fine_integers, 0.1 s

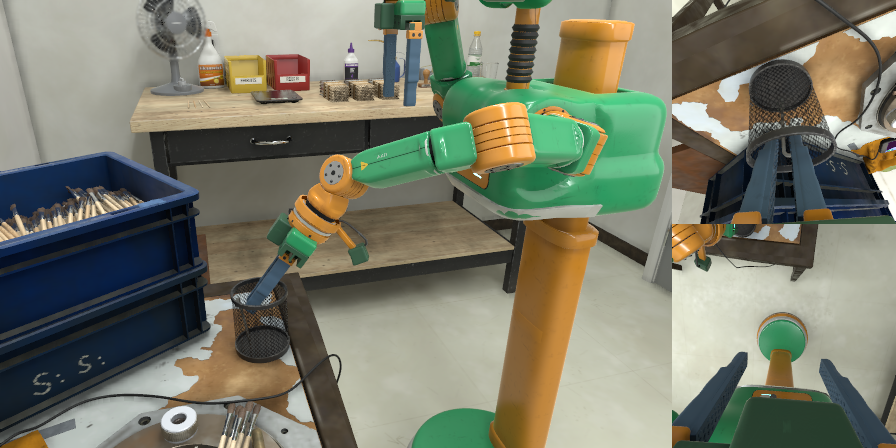R 279 11 344, 0 0 -100, 0 -100 0, 80. L 545 144 78, 57 -10 -81, 27 96 7, 12. Camera 600 787 480, -25 -88 -40, -96 27 0
27916,1086,34421,-31412,20,18,8000,54522,14381,7783,3695,24954,-184,1237

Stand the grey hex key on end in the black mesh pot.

27866,1088,34432,-31415,19,20,8000,53464,14566,9846,3698,24957,-184,1236
